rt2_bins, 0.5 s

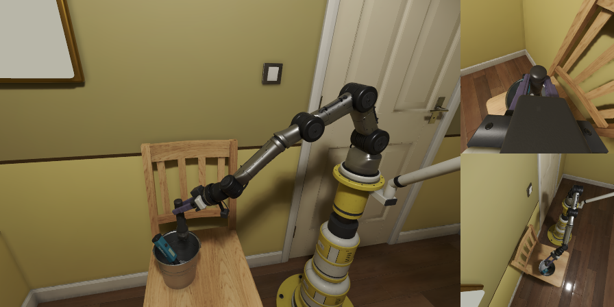R 669 -37 777, 68 -43 -59, -54 -84 0, 29. Camera 648 648 1320, -20 -88 -44, -98 21 3

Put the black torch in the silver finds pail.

0 128 126 107 128 128 128 255
